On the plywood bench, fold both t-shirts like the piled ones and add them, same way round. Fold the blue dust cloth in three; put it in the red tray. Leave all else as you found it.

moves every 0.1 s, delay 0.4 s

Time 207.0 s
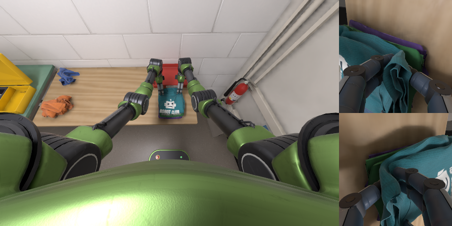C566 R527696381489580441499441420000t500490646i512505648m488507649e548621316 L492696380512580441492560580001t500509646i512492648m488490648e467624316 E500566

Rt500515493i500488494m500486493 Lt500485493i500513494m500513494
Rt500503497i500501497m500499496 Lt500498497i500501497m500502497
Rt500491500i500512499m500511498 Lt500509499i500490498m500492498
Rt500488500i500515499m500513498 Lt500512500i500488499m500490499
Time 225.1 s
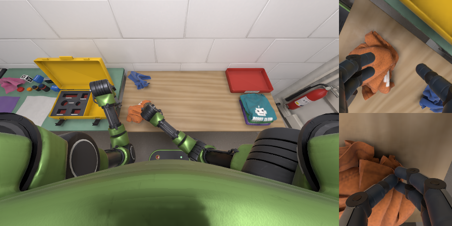C566 R466699330479598500506501400000t500497646i512507648m488502647e545653258 L419666345500600500451500587059t500539646i512463646m488462646e447655259 E500566

Rt500516491
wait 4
R501494500
R501487502501501499500
R501479504501501498500
R501473504501502497500
R501470505501502497500
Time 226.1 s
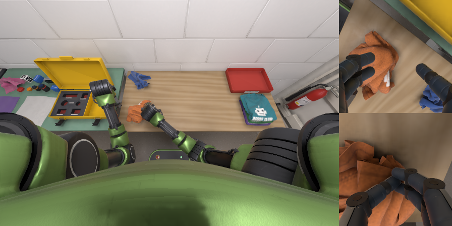C566 R466699330479598500506501400000t500499645i512503646m488502647e545653258 L419666345500600500451500587059t500539646i512463646m488462646e447655259 E500566

R501467505502502497500
R502467505502502497500
R502468505502502497500
R502473504t500496501i500501500m500502500
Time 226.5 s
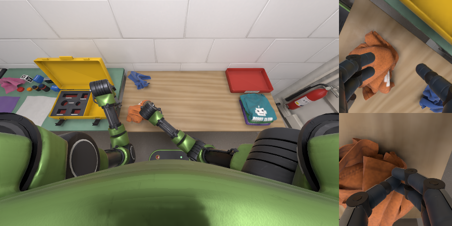C566 R466694331481598501505502400000t500499645i512503646m488502647e544653259 L419666345500600500451500587059t500539646i512463646m488462646e447655259 E500566

R501479503501501498500
R501488501
Rt500500499i500498499m500499499
hold
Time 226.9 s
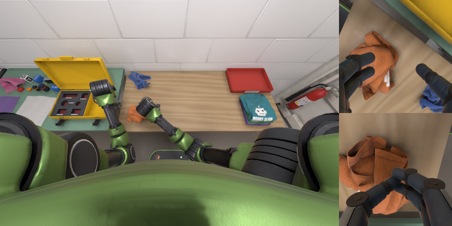C566 R467683333484599503503504400000t500499645i512503646m488502647e541652261 L419666345500600500451500587059t500539646i512463646m488462646e447655259 E500566

hold
Rt500502499i500498499m500498499
Ri500498499
hold
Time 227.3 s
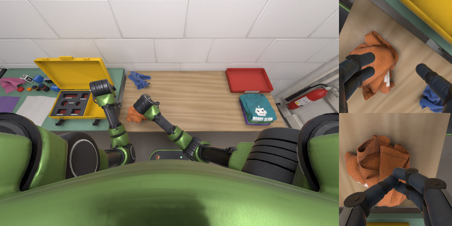C566 R467678334486599504502504400000t500496645i512505647m488504646e539651263 L419666345500600500451500587059t500539646i512463646m488462646e447655259 E500566

hold
hold
hold
Rm500499500
hold
hold
Rt500501500
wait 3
Ri500498500m500499500
hold
Rt500500499
Ri500499500m500500499
R501502498t500496500i500504500m500504500
R500505497499499500500t500485501i500514500m500515501
R500510495499499499500t500477501i500517500m500523501
R500514493498498499500t500480501i500521500m500520500
R500517492498498499500
R499519492498498499500i500509500
R499519493499498499500
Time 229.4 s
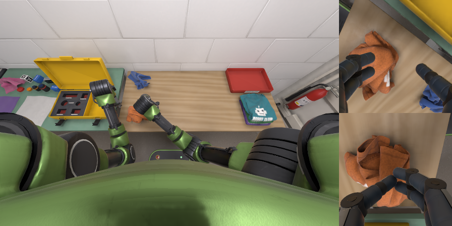C566 R467679334486599504502504400000t500491645i512507647m488508647e539651263 L419666345500600500451500587059t500539646i512463646m488462646e447655259 E500566

R499520494
R500520495499499499500
R500520495
R500520496500500498500
